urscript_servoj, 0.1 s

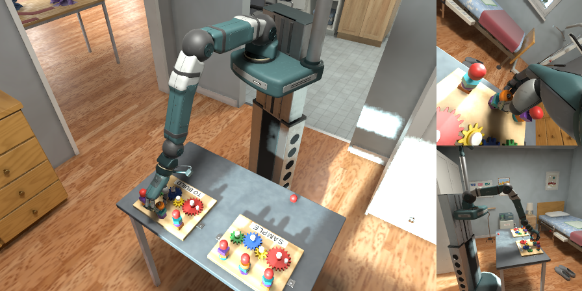R joints -13 75 86 -17 0, 644 154 85, 0 0 -100, 97 23 0, 26, tips 15 25 124, 21 65 125, 4 67 125. Torso joints 859. Base. Camera 852 863 1020, -42 -61 -67, -82 57 -2
servoj([-0.2325, 1.3047, 1.4961, -0.3015, 0.0030])
rq_move(186)
set_thumb([0.015, 0.025, 0.124])
set_index([0.021, 0.065, 0.125])
set_middle([0.004, 0.067, 0.125])
set_torso([0.859])
set_base([0.000, 0.000, 0.0000])

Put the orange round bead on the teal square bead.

servoj([-0.2331, 1.3359, 1.4711, -0.3098, 0.0035])
rq_move(224)
set_thumb([0.016, 0.039, 0.121])
set_index([0.020, 0.055, 0.122])
set_middle([0.004, 0.061, 0.124])
set_base([0.000, 0.000, 0.0001])
